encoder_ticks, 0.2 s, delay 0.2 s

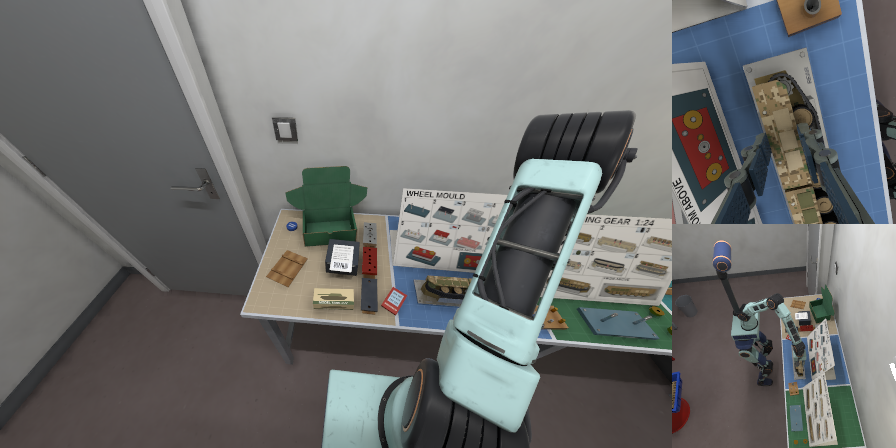R joints 22 47 -25 98 28 41 28, 426 -334 84, 0 0 -100, -100 -1 0, 35. Torso joints 409. Base. Head 6 46. Camera -1 144 746, 69 7 -72, 10 -100 0
2298,2583,1765,3161,2366,2518,2368,35,409,0,0,2048,2113,2570

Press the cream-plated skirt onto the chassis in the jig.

2293,2583,1761,3160,2361,2523,2374,50,409,0,0,2048,2113,2569
